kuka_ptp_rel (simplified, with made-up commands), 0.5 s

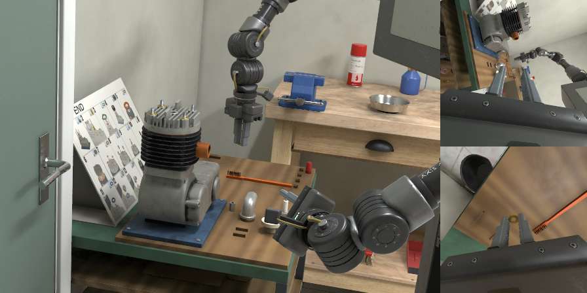R joints 66 78 -118 100 -39 -12 -97, 297 -554 896, 0 1 -100, -42 91 0, 18. L joints 54 45 -97 64 3 67 -69, 536 224 1031, 1 -100 -9, -53 -8 84, 30. Torso joints 933. Base. Camera 1111 1360 1542, -35 -89 -31, -94 34 8

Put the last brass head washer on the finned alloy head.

R: PTP_REL {A1 9.02, A2 -7.26, A3 5.21, A4 9.29, A5 -15.98, A6 -2.82, A7 1.03}
R: GRIP(12.1)
L: PTP_REL {A1 -0.02, A2 -0.06, A3 0.02, A4 -0.14, A5 0.00, A6 0.08, A7 0.02}
